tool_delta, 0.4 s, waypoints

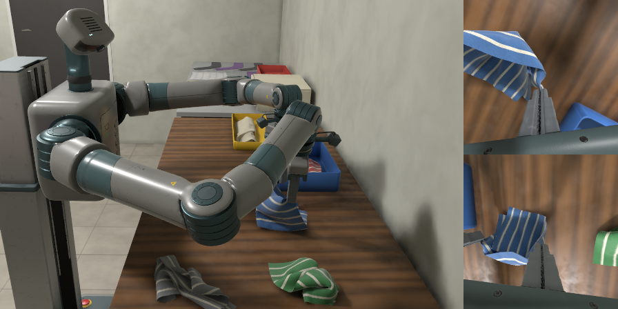R 174 542 1051, 1 95 31, -10 31 -95, 2. L 169 575 1239, 0 100 0, -61 0 79, 2. Base. Camera 676, 1 37 93, 100 -2 0

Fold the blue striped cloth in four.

R519485474493504496498 L508521461499501460499 B500500500
